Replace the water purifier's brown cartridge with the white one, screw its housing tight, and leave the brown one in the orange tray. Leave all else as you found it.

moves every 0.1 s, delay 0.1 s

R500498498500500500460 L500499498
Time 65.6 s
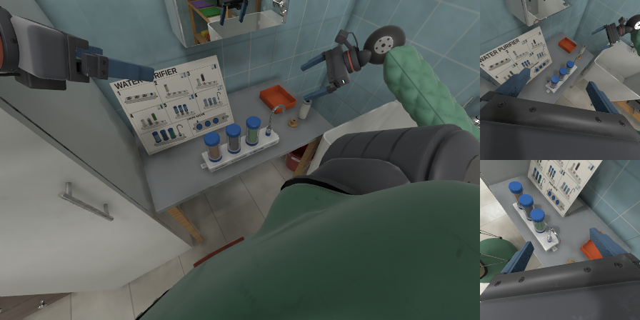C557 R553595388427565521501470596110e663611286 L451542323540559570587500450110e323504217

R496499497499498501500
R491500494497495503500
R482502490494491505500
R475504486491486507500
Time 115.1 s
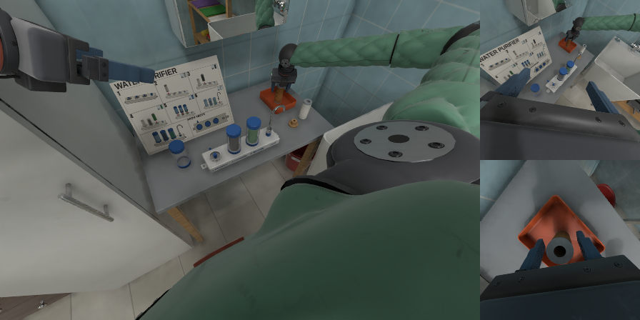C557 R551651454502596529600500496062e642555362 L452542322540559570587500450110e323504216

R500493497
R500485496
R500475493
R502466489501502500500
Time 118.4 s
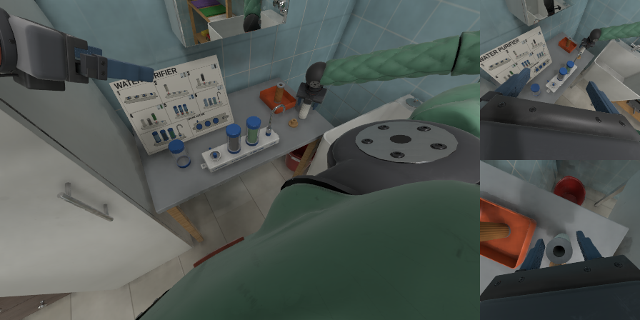C557 R580651425515593533590500457045e660540338 L451542322540559570587500450110e323504216

R500498498500500500460
R500498499500500500490
R500498499500500500490
R500497499500500500490
R500490499
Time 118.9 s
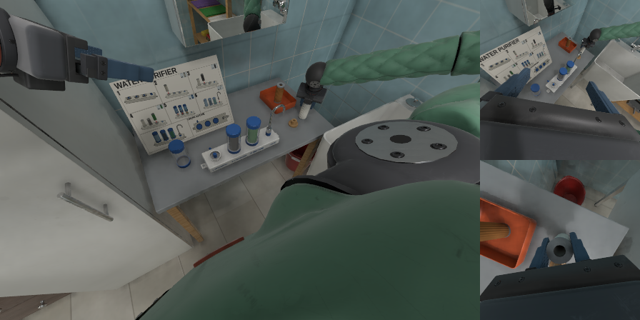C557 R580651425515593532590500457038e660540338 L451542322540559570587500450110e323504216

R499480498
R496468498e504500494
R491459498500499500500e503501495
R481454496e500502501
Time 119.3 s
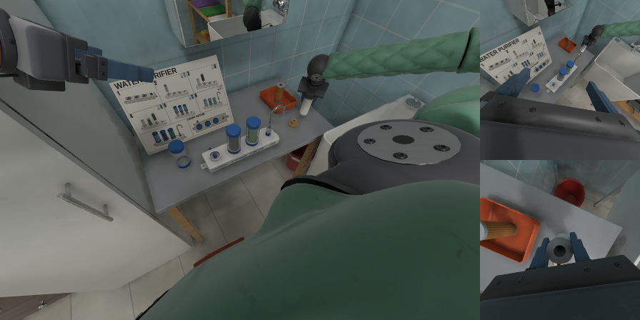C557 R578639425515593533591500458038e662539334 L451542322540559570587500450110e323504216

R471456494500499500500e496505508
R460460493500498500500
R454468490500498500500
R449473488500498500500
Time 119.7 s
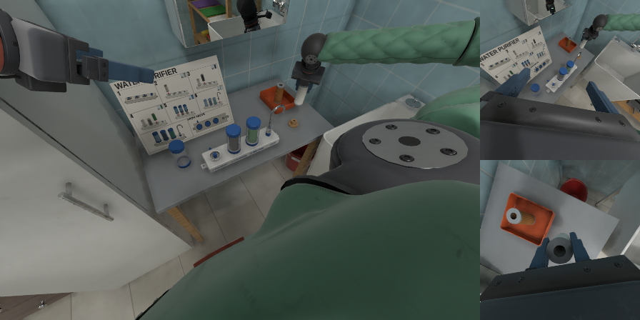C557 R563623422514593533592500460038e659541339 L451542322540559570587500450110e323504217

R450480487
R447484485500498500500
R447488484500498500500
R446491481500498500500
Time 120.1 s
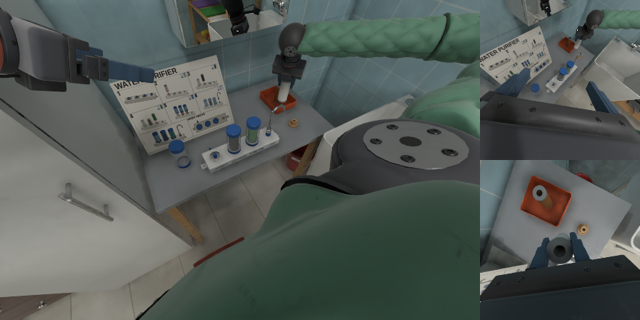C557 R541617417513593533593500463038e651547353 L452542322540559570587500450110e323504217

R447493480500498500500
R448495478500498500500
R447497476500497500500e461518539
R449499475e457516538
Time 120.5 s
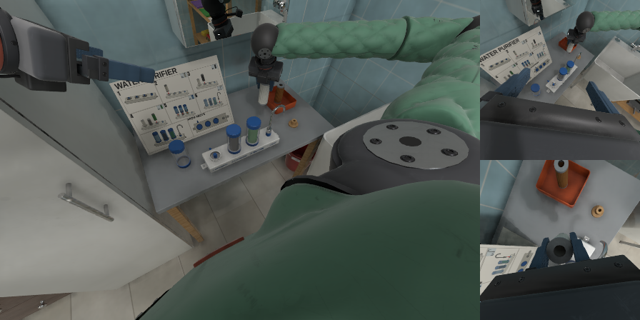C557 R519616408513593534594500466038e637554368 L452542322540559570587500450110e323504216

R450500473500498500500
R451502470500498500500
R453503468500498500500
R455504465500498501500
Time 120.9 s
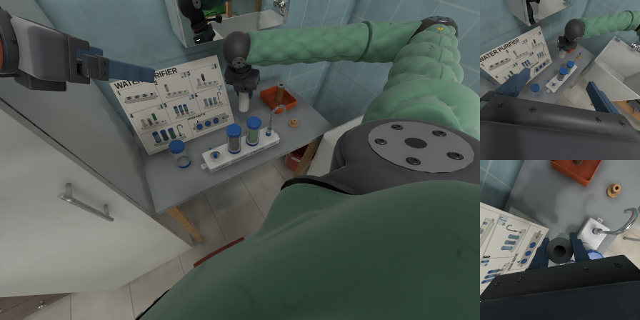C557 R500617397512593534595500468038e619561381 L452542322540559570587500450110e324503217

R457506462500498501500
R460508459500498500500e449517525
R465509457500498500500
R470511453500498500500
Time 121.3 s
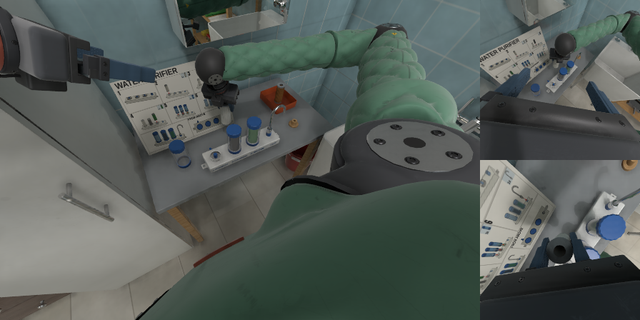C557 R483620380510593535596500471038e600568391 L452542322540559570587500450110e324503217

R476514451
R484517454500499500500
R491521460
R496522471
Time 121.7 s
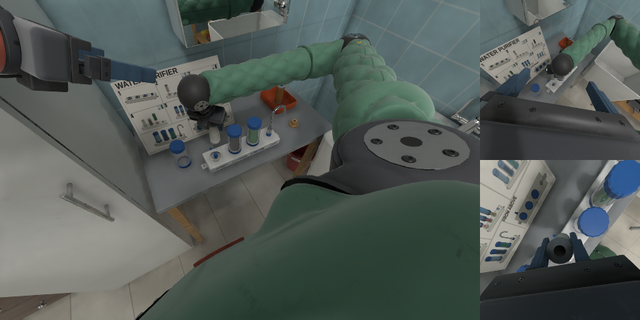C557 R476628362510593535596500472038e585577395 L453542322540559570587500450110e325503217

R499520483
R501516493
R501512497500499500500
R500506499
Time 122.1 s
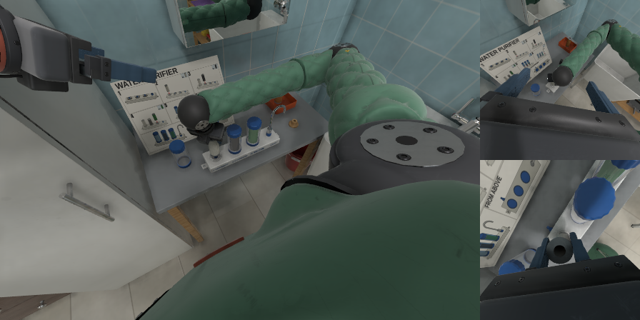C557 R476635358510593535596500472038e582581395 L453542322540559570587500450110e324503217

hold
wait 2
R500499498
R500502498
R500504499
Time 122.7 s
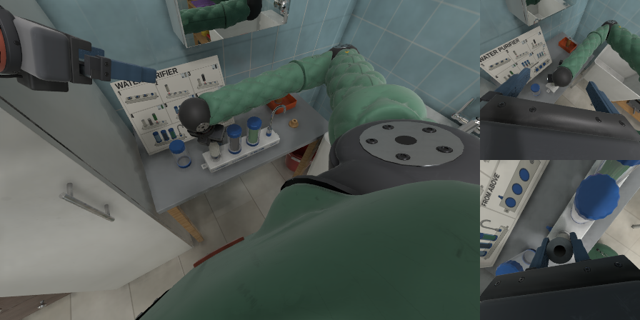C557 R476637358510593535596500473038e583582394 L452542322540559570587500450110e324503217

R500504499
R500504498
R500505498e497500501
R500505499
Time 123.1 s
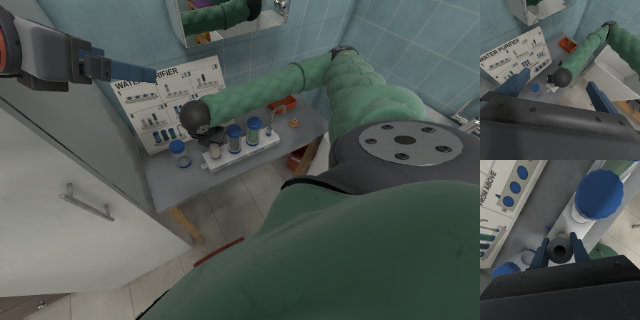C557 R476639358510593535596500473038e583583394 L452542322540559570587500450110e324503217

R500504499
R500504498
R500504498
R500504499
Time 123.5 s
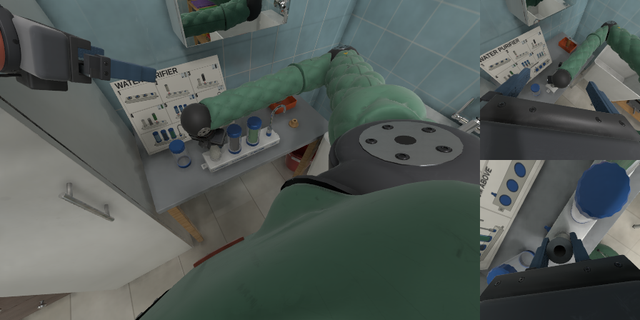C557 R476641358510593535596500473038e583583394 L452542322540559570587500450110e324503217

R500504499
R500498499
hold
hold
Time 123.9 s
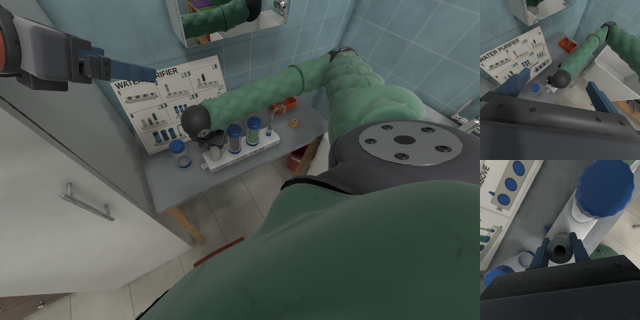C557 R476642358510593535596500473038e583584394 L452542322540559570587500450110e324503217

R500499498
hold
hold
R500499499500500500532
